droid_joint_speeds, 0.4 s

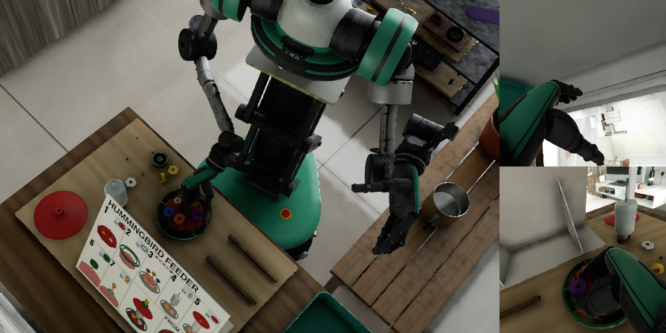R joints 6 20 -47 103 -37 -65 132, 471 -58 84, 61 41 -67, 57 -82 2, 14, tips 15 25 124, 15 65 125, 7 44 63, -10 41 56, -22 41 51. L joints 51 23 12 121 24 -88 110, 530 322 673, 83 -55 10, -55 -78 31, 96, tips 15 12 123, 21 -106 124, 4 -106 125, -13 -107 122, -28 -104 102. Torso joints 377. Base. Camera 1011 224 1628, -43 -13 -89, -47 88 10

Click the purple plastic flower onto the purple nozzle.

[-0.01, 0.00, 0.01, -0.02, 0.03, 0.02, 0.00, 1.00, 0.000, 0.000, 0.000, 0.000, 0.000, 0.000, 0.000, 0.000, 0.000, 0.000, 0.000, 0.000, 0.000, 0.000, 0.000, 0.00, 0.00, 0.00, 0.00, 0.00, 0.00, 0.00, 0.00, 0.000, 0.000, 0.000, 0.000, 0.000, 0.000, 0.000, 0.000, 0.000, 0.000, 0.000, 0.000, 0.000, 0.000, 0.000, 0.000, 0.000, 0.000, 0.000]
